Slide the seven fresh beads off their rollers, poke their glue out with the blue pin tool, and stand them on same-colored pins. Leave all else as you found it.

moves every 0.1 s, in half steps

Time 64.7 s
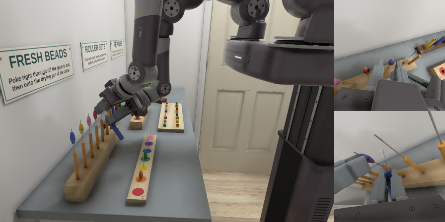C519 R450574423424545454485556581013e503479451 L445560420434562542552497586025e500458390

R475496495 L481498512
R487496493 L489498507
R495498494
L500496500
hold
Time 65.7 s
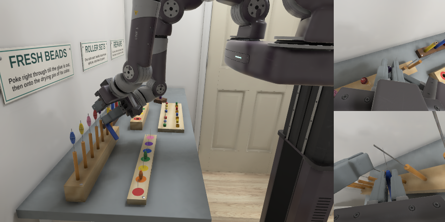C519 R447574423424545454485557581013e502479451 L442560422434562542552497586011e500458391

L502498500
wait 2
L502490500
L502482500
L500470500
L500464500
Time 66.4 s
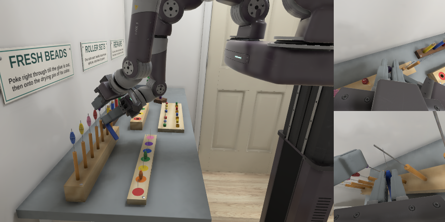C519 R447574423423546454485556581013e502479451 L442557422434563542552497586011e500456391

L500460498
L500462498
L500464500
L500472500
L502484498
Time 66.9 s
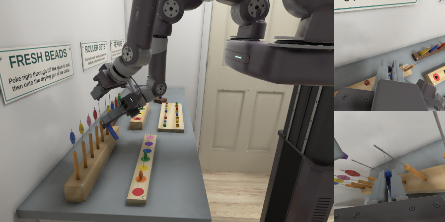C519 R447574423424546454485556581013e502479451 L441548422434563542552497585011e502448390

hold
L500498498
hold
R500498496 L502498498
R514498498 L512496497
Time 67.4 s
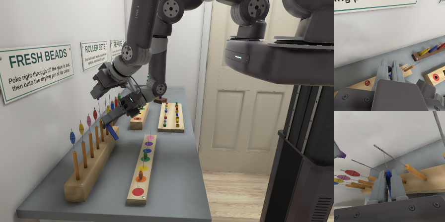C519 R447574423423545454485556581013e502479451 L441548422434563542552497585011e503447389

R532498499 L522494498
R554496498500500502500 L534492496498500500500
R565494491499502508500 L544490493494502501500
R557494472500506516500 L546494483488506497500
R541494453501510524500 L544498475479510496500
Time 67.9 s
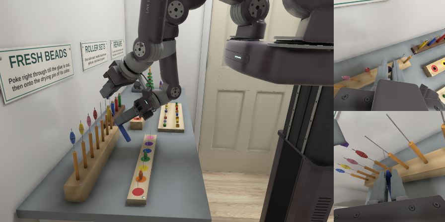C519 R460573419419540457483555582013e506480446 L451547420436566539554502584011e506443390

R530492440499512530500 L541502467475512495500
R525492435500512534500 L538502466473512493500
R525490433502512536500 L540502463473514493500
R527490435502514534500 L540500465473514495500
R529488434500514534500 L540500465473512495500
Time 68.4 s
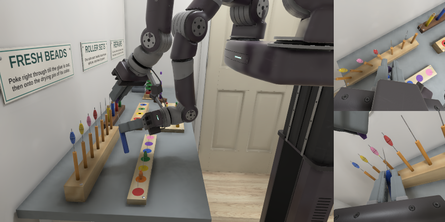C519 R466571402407513467477549584013e518493423 L461547411443577530564519574011e509436388

R527488437500512534500 L541502467473512493500
R523490449499510528500 L533508470477510494500
R516490466500508518500 L524512477484508498500
R510492483499504510500 L512516485
R504494496 L505514491
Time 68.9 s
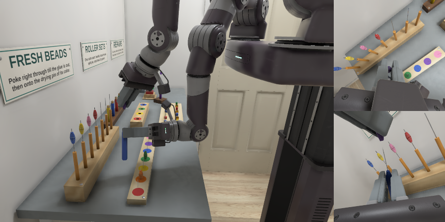C519 R471569392404495474474545586013e530503411 L467551404448582522570527567011e510435388

R500498502500500500500 L502506496498500500500
L502500500
R502498502
hold
hold
hold
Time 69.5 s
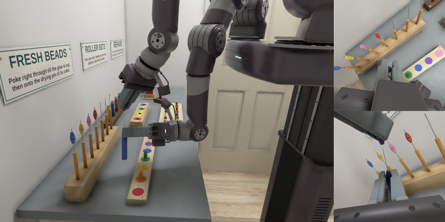C519 R470569392404496474475545586013e530503411 L467551404448583521570527566011e510436388

hold
R502498504
hold
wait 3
L504500502500500502500
hold
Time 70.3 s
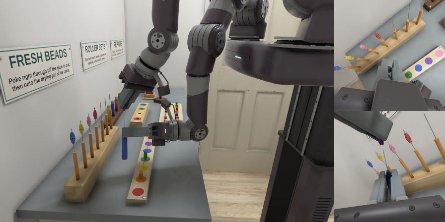C519 R470569393404496474475545586013e529503411 L467551404447582521570528566011e510436388

L504502500
L504502498
L504504498
hold
L502504500
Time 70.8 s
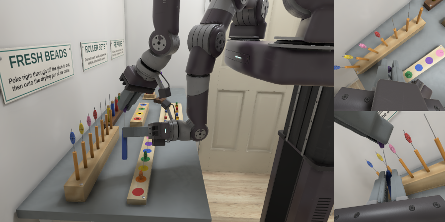C519 R470569393404496474475545586013e529503411 L467552404447582521569528566011e509437388

L502504500
hold
L504502498
hold
hold
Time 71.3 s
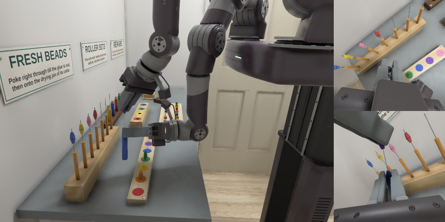C519 R471569393404496473474544586013e529503411 L467553403447582521569528566011e509437388

L502500500500500500500
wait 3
L502500500
hold
L502502500
hold
hold
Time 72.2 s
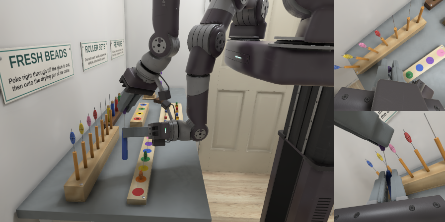C519 R470569393404496474475545586013e529503411 L467553403447582521569528566011e508438387

L504500500
L504502500
hold
hold
L502502500
hold
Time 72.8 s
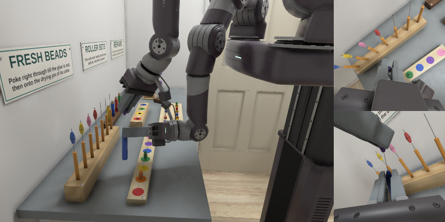C519 R471569393404496474475545586013e529503411 L468554403447582521569528566011e508438387

hold
L504502500
hold
L502502498
L502502498
hold
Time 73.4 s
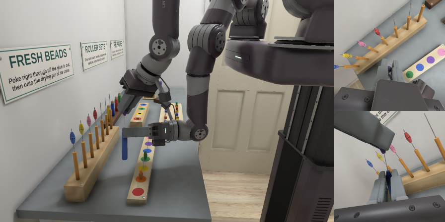C519 R470569393404496473474544586013e529503411 L468555402447582522569528566011e508439387

L502502500500500500500
L502502500
hold
L504502500
hold
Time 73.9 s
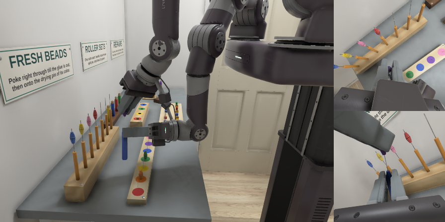C519 R471569393404496474475545586013e529503411 L468555402447582522570528566011e508439387

L504502498
hold
L502502500
L502502500
hold
L502502500
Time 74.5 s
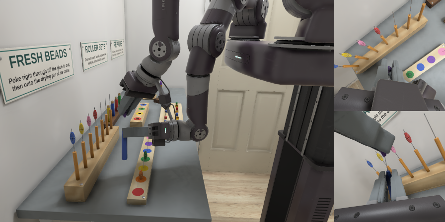C519 R470569393404496474475545586013e529503411 L468556402447582522570528566011e507440387

hold
L504502498
hold
hold
L502502500
